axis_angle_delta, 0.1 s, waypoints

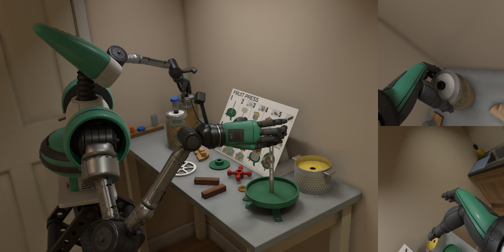R 467 -428 411, 80 58 -15, 59 -81 6, 96, tips 15 -12 123, 21 106 124, 4 106 125, -13 107 122, -28 104 102. L 553 647 173, 2 2 -100, -57 -82 -3, 95, tips 15 9 124, 22 -103 125, 3 -100 126, -12 -98 122, -28 -98 106. Base. Camera 2 -1362 820, 25 90 -36, 95 -30 -8

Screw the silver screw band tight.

right position: 0.1 0.2 0.0; rotation: -0.86 -0.50 -0.10 0.5
left position: 0.1 0.4 -1.2; rotation: -0.02 0.01 -1.00 9.4; gripper: 8.1; thumb: 0.2 -5.4 -0.1; index: -0.2 3.4 0.1; middle: 0.1 1.7 -0.1; ring: 0.0 0.4 0.0; little: 0.0 0.3 0.1
base: 0.0 0.0 0.0
